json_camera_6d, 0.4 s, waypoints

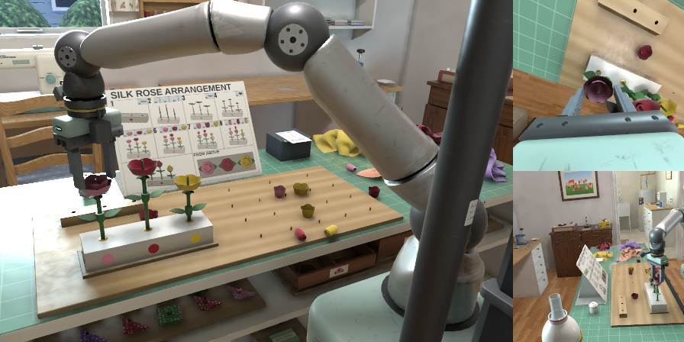R -302 10 795, -3 92 39, 59 -30 75, 56. Camera 526, 3 -92 -39
{"arm": {"position": [-0.302, 0.010, 0.795], "rotation": [-0.809, -0.249, 0.532, 0.587, -0.297, 0.753], "gripper": 0.056}}

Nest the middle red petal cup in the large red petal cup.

{"arm": {"position": [-0.290, -0.034, 0.813], "rotation": [-0.860, -0.221, 0.461, 0.510, -0.318, 0.799], "gripper": 0.059}}
